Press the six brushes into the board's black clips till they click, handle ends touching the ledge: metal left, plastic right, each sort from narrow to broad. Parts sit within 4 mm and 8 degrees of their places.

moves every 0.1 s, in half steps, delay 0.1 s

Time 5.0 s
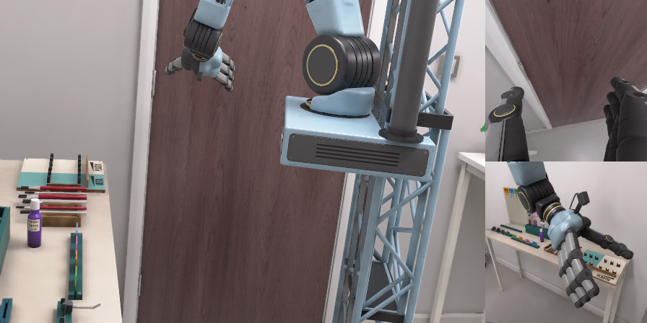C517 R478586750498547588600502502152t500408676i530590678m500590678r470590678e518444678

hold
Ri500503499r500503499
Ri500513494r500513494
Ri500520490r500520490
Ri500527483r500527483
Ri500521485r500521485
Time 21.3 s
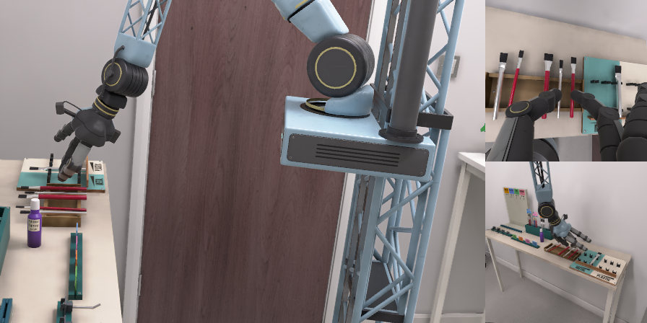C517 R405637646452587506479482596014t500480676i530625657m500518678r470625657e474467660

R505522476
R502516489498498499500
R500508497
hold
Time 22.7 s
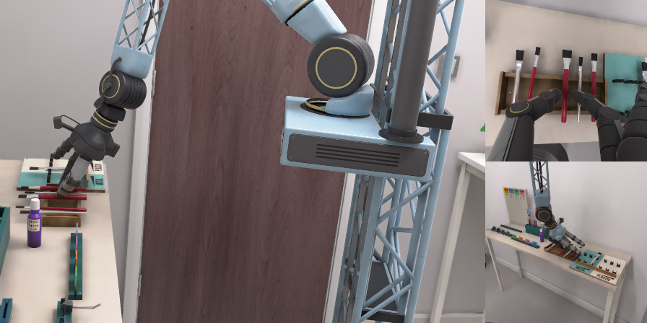C517 R407645639455589501479489597014t500480676i530625657m500518678r470625657e468474663

R497520500497500500500
R497516500
R499510502t500502500m500498500
R498504499t500505500m500494500
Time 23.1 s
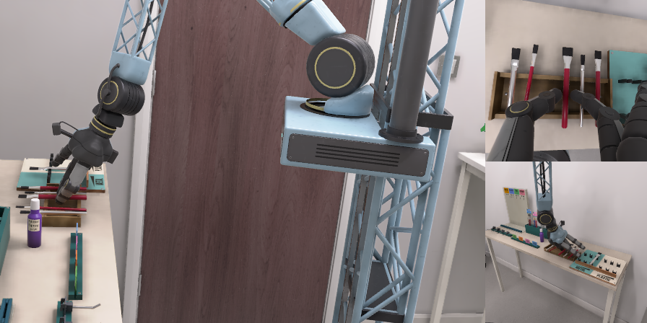C517 R406648639455589499479490597014t500480676i530625657m500518678r470625657e467477665

Rt500505500
R498500499t500505500m500494500
R498498499t500505498i500499501m500491496r500499501
R500492500t500515493i500495504m500475487r500495504
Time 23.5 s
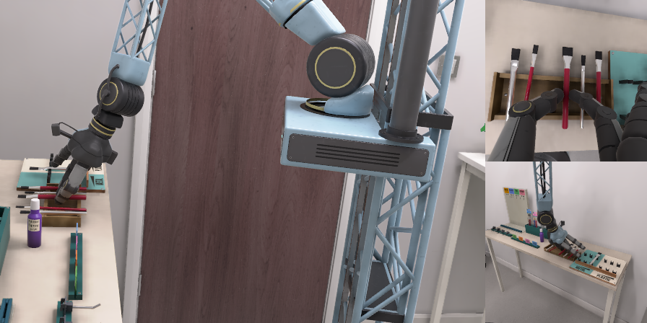C517 R406648638455589499479490597008t500484676i530625657m500515679r470625657e466478665

R500482503t500525486i500493506m500461476r500493506
R499466507t500527485i500493506m500459474r500493506
R494454519t500527486i500492506m500458474r500492506
R489456546t500524488i500492506m500461476r500492506
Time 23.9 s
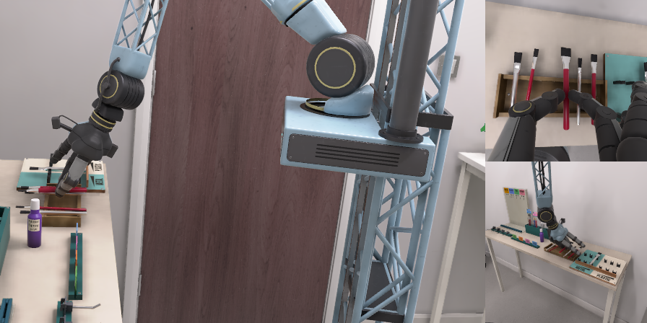C517 R405643640455589499479490597004t500486675i530618663m500513678r470618663e469474664

R483464575t500519491i500492506m500468482r500492506
R478480595t500513494i500492505m500475488r500492505
R478492602t500511496i500492505m500479490r500492505
R476498604t500513495i500495503m500476489
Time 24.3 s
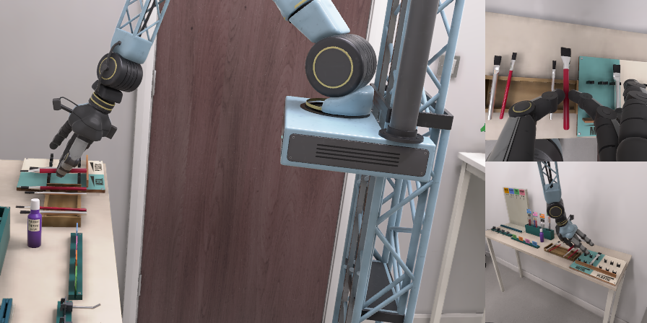C517 R402637656455589500479490597004t500485675i530607671m500513678r470607671e476469670

R476498604i500495503r500495503
R478498602t500512495m500479490e519516564
R476500604e519518561
R476500604e517520554
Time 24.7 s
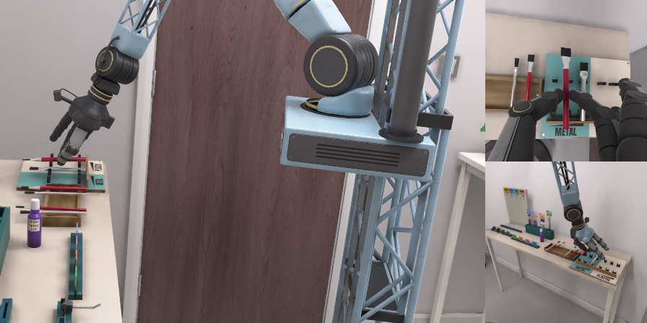C517 R396637682455589499479490597005t500485675i530601674m500513678r470601674e481472686

R478500602e513520549
R478500602502500501500
R477502599
R479506588
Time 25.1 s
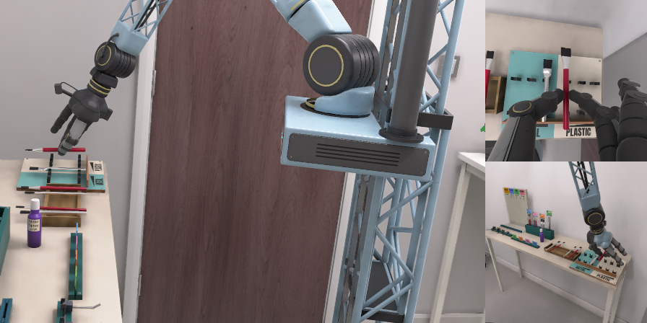C517 R391637702455589499479490597005t500485675i530601674m500513678r470601674e483476694

R483512575
R487518558t500514494m500476488
R492524540t500512495m500478490
R496522520
